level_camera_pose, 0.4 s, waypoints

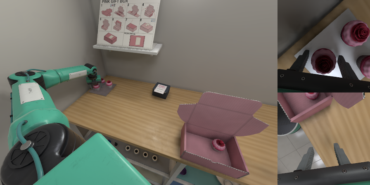R 557 409 134, -10 99 11, 62 -2 78, 51. L -382 542 757, -9 97 24, 94 0 34, 72. Base. Head 39 38. Camera 572, 0 62 78, 100 0 0
R639602284490599511562498578051 L405635439491597524594500534072 B500500500 E500500

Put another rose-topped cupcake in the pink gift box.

R639602283490599512562497578051 L404636439491597524594500533069 E499500
